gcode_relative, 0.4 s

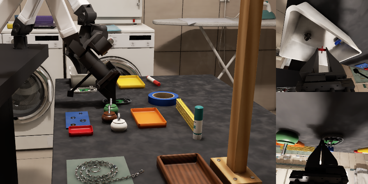R 503 -201 18, 68 6 -73, -9 100 -1, 1. L 366 104 43, -25 -30 -92, 77 -64 0, 23. Camera 540 -1569 443, 4 96 -27, 100 -3 2

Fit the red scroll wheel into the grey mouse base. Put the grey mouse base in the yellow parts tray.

T1 G91 G1 X3.3 Y4.2 Z22.9 A-0.6 B-0.3 C2.1 S0.0
T2 G91 G1 X-3.8 Y-5.1 Z12.4 A0.1 B-2.9 C-1.3 S12.9
